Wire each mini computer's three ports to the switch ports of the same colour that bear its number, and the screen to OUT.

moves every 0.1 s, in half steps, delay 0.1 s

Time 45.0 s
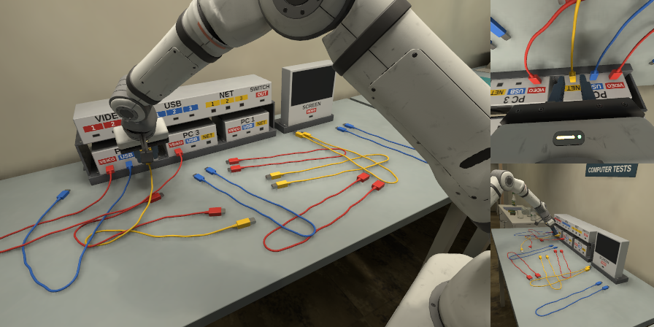C532 R432587403475584548411500454029e520497334

R514478472498464496507
R508490482496462496500
R504496488496460498500
R504500492496460498500
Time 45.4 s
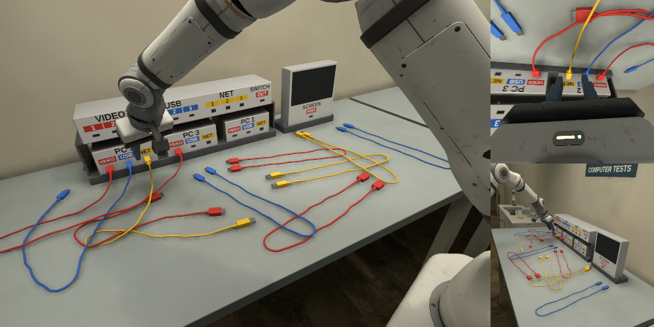C532 R435582397467585540424501435036e526490331

R504500492498460498500
R504500492498460496500
R504500492498460496500
R504500490498458496500
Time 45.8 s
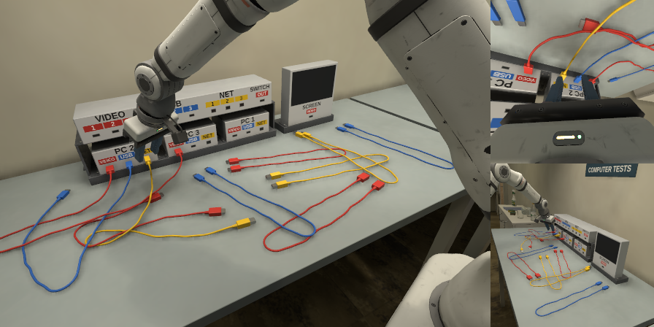C532 R436582395459587528445500417036e529489334

R504500492500458496500
R504500492500460496500
R504500490498460496500
R504500490498460496500
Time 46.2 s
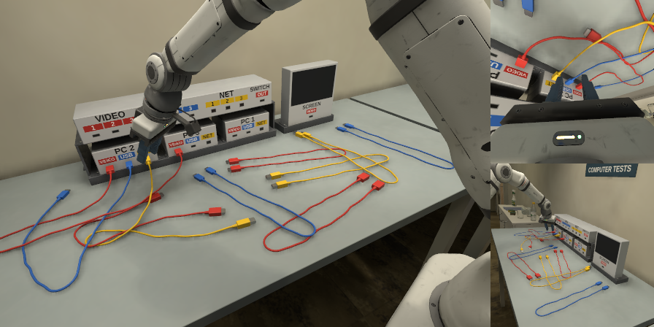C532 R437581393455588515470501405036e531489336

R502500492500460498500
R502500492500460498500
R504500492500460496500
R504500492500460496500
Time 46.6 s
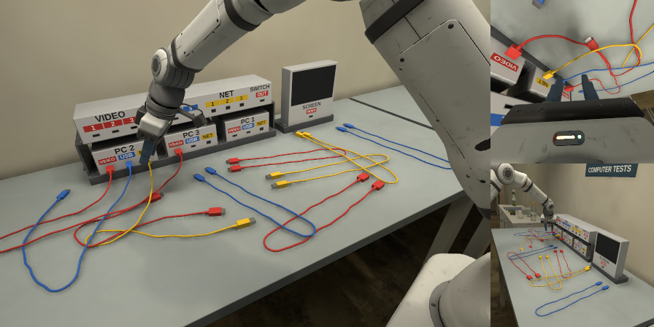C532 R437582391454589501498500400036e531491339

R504500490500460496500
R504500490502460496500
R504500492502460496500
R504500492502460496500
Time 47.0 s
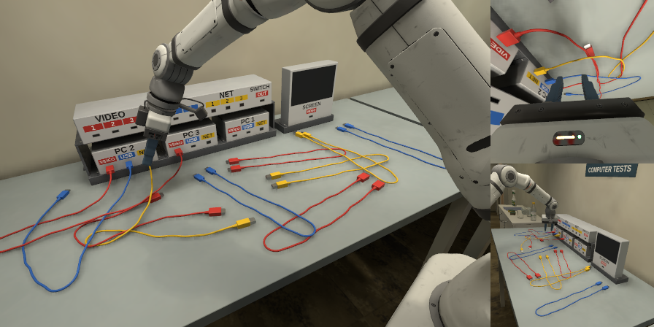C532 R438582390458590489526501403036e529494342

R504500492500460496500
R504500490500460496500
R504500490502462498500
R504500492502462498500
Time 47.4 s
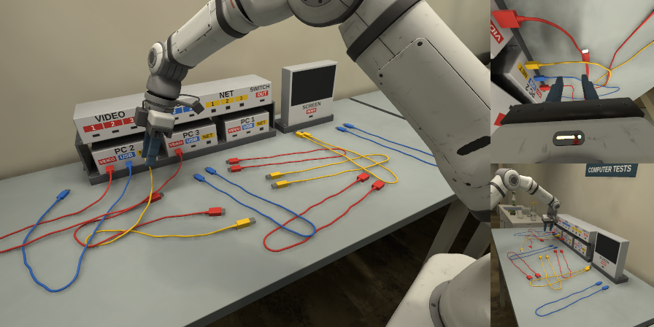C532 R438582388465591479552500414036e527497345

R504500492502460498500
R502500492502460498500
R502500490504460498500
R504498490504460498500
